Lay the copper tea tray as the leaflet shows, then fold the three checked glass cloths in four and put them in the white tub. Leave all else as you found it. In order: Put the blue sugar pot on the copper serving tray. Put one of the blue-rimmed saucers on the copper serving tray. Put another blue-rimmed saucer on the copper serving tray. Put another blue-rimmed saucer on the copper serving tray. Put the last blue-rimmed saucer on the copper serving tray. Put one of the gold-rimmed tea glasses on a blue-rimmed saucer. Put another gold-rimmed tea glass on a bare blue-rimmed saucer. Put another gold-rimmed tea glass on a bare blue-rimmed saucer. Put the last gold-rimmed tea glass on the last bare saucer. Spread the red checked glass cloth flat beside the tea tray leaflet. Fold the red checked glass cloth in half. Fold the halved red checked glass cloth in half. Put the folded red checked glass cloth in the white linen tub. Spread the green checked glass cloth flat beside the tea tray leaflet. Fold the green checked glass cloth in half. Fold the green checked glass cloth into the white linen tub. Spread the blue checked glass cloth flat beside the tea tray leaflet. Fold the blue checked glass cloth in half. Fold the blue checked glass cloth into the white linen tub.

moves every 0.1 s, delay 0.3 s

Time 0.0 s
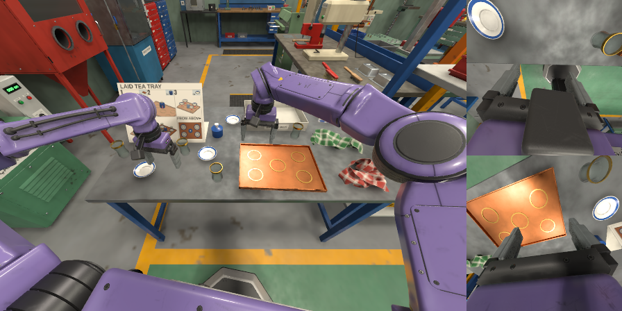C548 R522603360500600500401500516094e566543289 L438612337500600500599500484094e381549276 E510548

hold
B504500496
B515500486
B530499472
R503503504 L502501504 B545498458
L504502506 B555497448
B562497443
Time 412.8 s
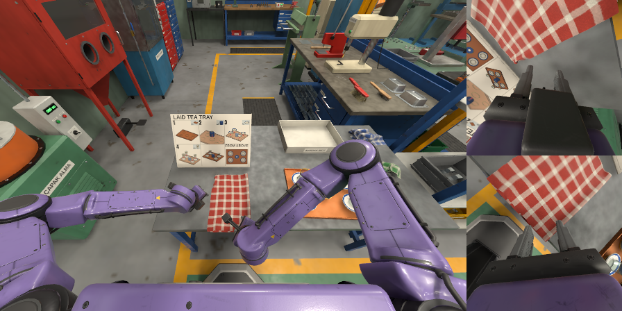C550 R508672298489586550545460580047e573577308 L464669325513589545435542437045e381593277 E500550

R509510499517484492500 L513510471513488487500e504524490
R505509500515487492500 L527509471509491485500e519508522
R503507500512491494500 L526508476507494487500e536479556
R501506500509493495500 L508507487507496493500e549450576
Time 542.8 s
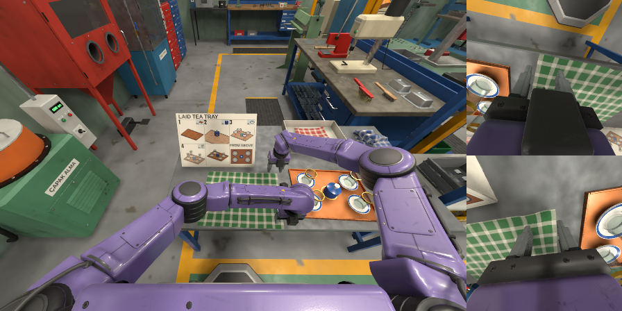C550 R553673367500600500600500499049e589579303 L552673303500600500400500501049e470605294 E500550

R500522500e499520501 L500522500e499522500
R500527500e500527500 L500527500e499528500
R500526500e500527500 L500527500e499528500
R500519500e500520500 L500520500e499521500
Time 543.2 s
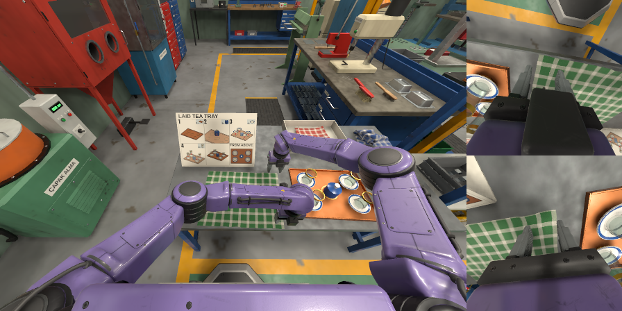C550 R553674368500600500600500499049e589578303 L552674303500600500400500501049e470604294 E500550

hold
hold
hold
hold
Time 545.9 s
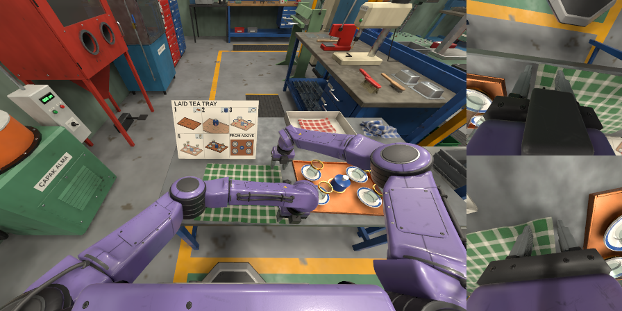C550 R556667367500600500600500495049e593574302 L553667302500600500400500505049e469602296 E500550

hold
hold
R500501500499500500490 L500501500500500500490
hold
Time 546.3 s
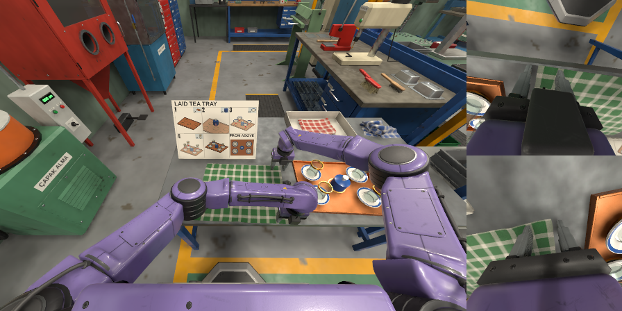C550 R557669367500600500600500495049e592575302 L553669303500600500400500505049e470602295 E500550

hold
hold
hold
hold
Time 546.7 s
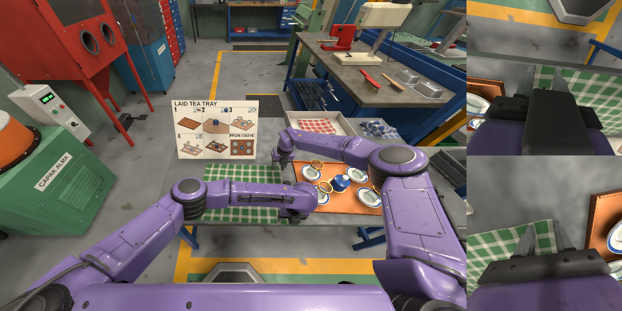C550 R557669367500600500600500495039e592575302 L553669303500600500400500506039e470602295 E500550

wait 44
R500501500500500500490 L500501501500500500490
hold
hold
hold
R501501500500500500490 L500501500500499499490
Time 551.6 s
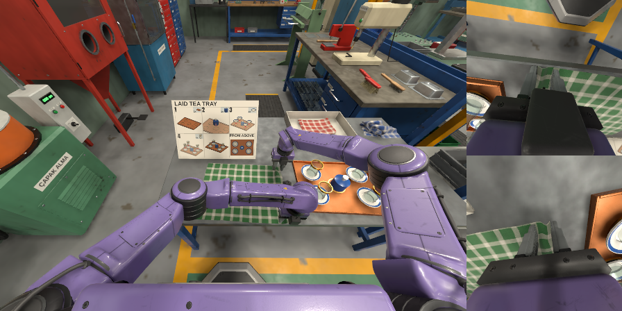C550 R557669367500600500600500495029e592575302 L553669303500600500400500506029e470602295 E500550

hold
hold
hold
hold
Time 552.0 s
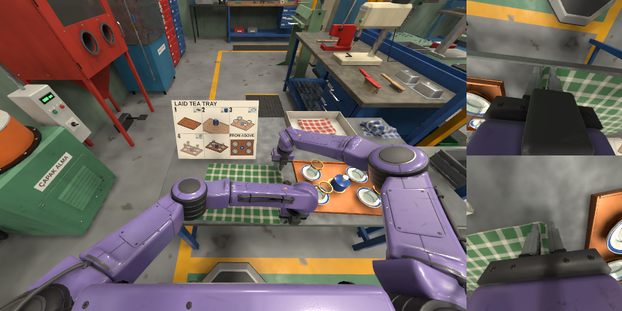C550 R557669367499600500600501495020e592575302 L553669303500600501400500506019e470602295 E500550

R500501500500500499490 L500501500500500500490
hold
R500502500
R500502500500500500500
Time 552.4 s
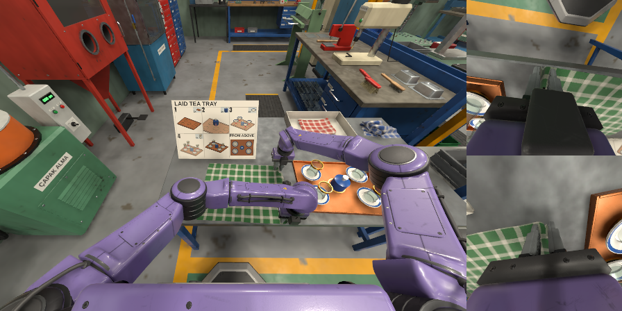C550 R557669367499600500600501495010e592575302 L553669303500600501400500505009e470602296 E500550

hold
R500502500500500500495 L500501501500500500495
R500502500500500500495 L500501501500500500495
hold
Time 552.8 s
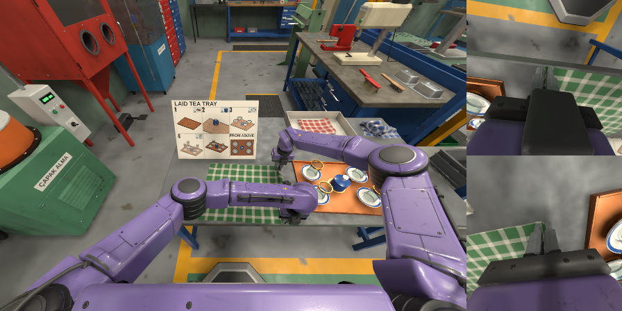C550 R557669367500600500600500495009e592575302 L553669302500600501400500505009e470602296 E500550

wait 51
R500498500 L499498501
R499493500 L498493501
R497485501 L496484501e494495505
R494475501 L494474500e492491508
R490466500 L490466500e488486511
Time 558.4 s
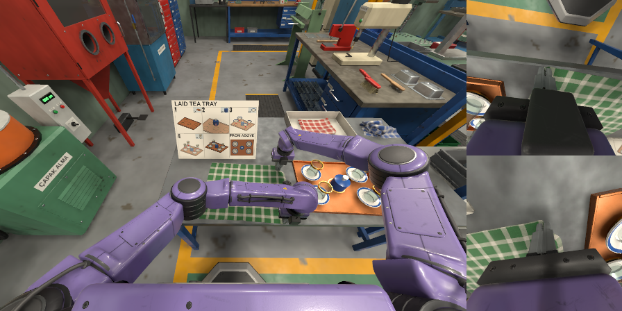C550 R557669367500600500600500495003e592575302 L553669303500600501400500505003e470602296 E500550

R487460500501500500500 L486461500e485483513
R483458501 L482459501e482481514
R478459501501500500500 L478459501
R474460501501500500500 L474460501
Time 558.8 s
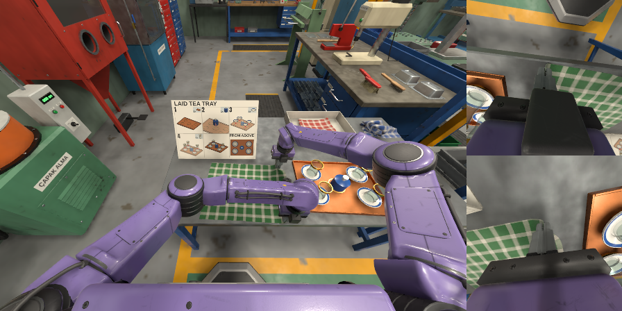C550 R555663367500600500600500495003e593572301 L551663302500600501400500505003e468600297 E500550

R471463501502500500500 L471463502
R468466501 L467466502e469482513
R464470502502500500500 L464470502
R460475502502500500500 L460475502
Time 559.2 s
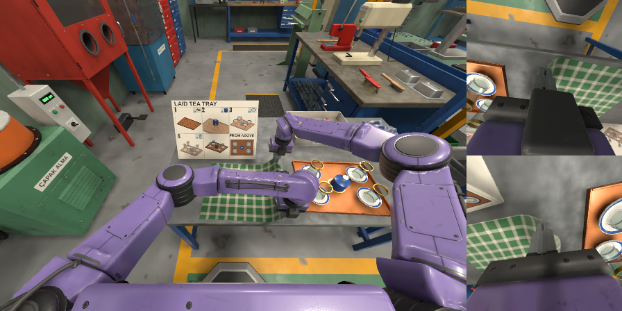C550 R549651368500600501600500495003e592565301 L546651303501600501400501505003e461594302 E500550

R458479502502500500500 L457479503
R456482502502500500500 L455482503e457488507
R455484502503500500500 L454484502e456492504
R454486502 L454487502e454493502
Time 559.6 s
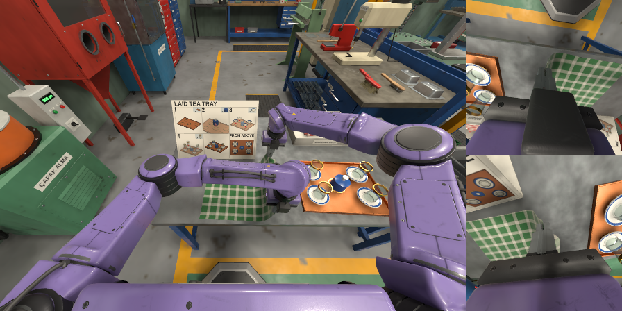C550 R539641368500600503600500495003e587561302 L536641303501600501400501505003e451589306 E500550

R454489502503500500500 L453490502e455496499
R454495502503500500500 L453495503
R454500502503500500500 L453501503
R454506502503500501500 L453507503
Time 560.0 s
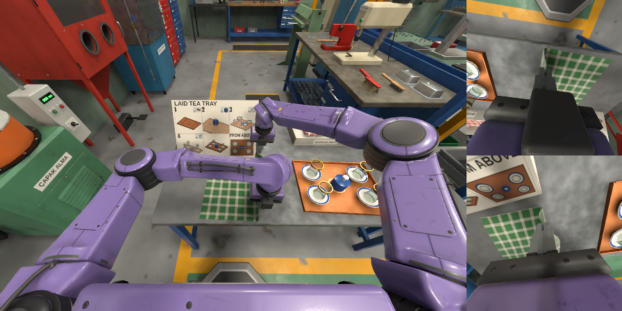C550 R526636369500600506600500495003e579559304 L522636304501600501400501505003e438585307 E500550

R454510502503500501500 L454511502e455508489
R455514502 L454514502e455512486
R455516502503500500500 L454516502e456514483
R457518502503500500500 L456518502e457515481
